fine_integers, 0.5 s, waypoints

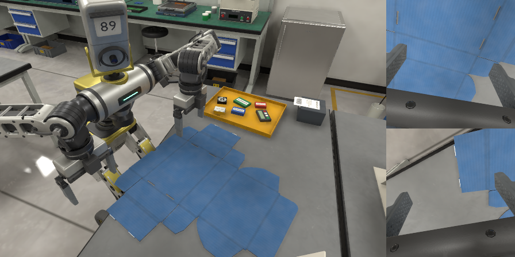R 322 -339 195, 0 1 -100, 2 100 1, 110. L 403 -15 224, 0 0 -100, 0 100 0, 110. Base. Camera 752 -517 702, -43 64 -64, 83 56 1
32182,-33873,19480,289,31365,157,11000,40348,-1510,22360,4,31414,-11,11000,0,0,0

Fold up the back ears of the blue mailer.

30367,-37889,17723,3268,31025,2552,11000,40346,-1513,22363,2,31414,-9,11000,1,0,0
